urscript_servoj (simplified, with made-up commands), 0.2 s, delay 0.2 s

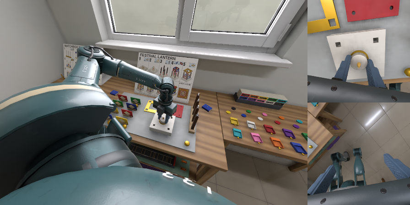R joints 144 48 -113 110 -51 97 -123, 361 -208 382, 0 0 -100, 0 -100 0, 110. L joints 96 69 -116 116 -96 71 57, 378 316 61, -3 -1 -100, 18 -98 0, 35. Torso joints 332. Base. Head 48 42. Camera 85 63 526, 49 56 -67, 75 -66 0
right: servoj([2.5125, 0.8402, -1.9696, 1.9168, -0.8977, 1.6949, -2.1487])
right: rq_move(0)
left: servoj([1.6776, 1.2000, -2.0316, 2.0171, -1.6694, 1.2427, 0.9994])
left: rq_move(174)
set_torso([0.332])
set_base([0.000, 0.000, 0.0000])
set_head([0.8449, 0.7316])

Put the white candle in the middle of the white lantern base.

left: rq_move(140)
set_base([0.000, 0.000, -0.0002])
